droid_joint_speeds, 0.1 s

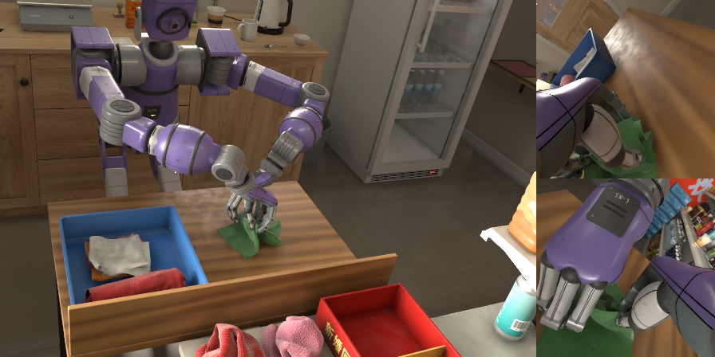R joints 119 0 -94 57 109 -52 -43, 579 162 56, 9 0 -100, 1 100 0, 0, tips 14 35 125, 19 50 125, 4 50 126, -13 47 122. L joints 105 60 -82 106 102 -52 -58, 504 161 32, 22 0 -97, 1 100 0, 50, tips 15 -14 124, 21 -79 126, 4 -79 126, -13 -80 122. Torso joints 340. Base. Camera 1634 -404 927, -75 41 -52, 39 91 16

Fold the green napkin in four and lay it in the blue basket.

[0.00, 0.00, 0.00, 0.00, 0.00, 0.00, 0.00, 1.00, 0.000, 0.000, 0.000, 0.000, 0.000, 0.000, 0.000, 0.000, 0.000, 0.000, 0.000, 0.000, -0.05, -0.04, 0.00, -0.08, 0.00, 0.03, -0.07, 0.48, 0.000, 0.000, 0.000, 0.000, 0.000, 0.000, 0.000, 0.000, 0.000, 0.000, 0.000, 0.000, 0.000, 0.000, 0.000, 0.00]
